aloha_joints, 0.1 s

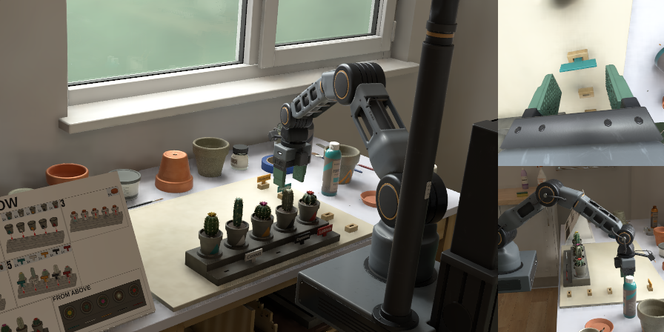R joints 18 49 77 1 53 -19, 591 -174 74, 3 0 -100, 1 -100 0, 65. Torso joints 434. Base. Camera -789 1238 846, 69 -63 -35, -65 -75 7
[0.320, 0.847, 1.343, 0.013, 0.922, -0.339, 0.69, 0.434, 0.000, 0.000, 0.000]

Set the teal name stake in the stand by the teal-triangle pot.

[0.316, 0.863, 1.332, 0.013, 0.917, -0.335, 0.69, 0.434, 0.000, 0.000, 0.000]
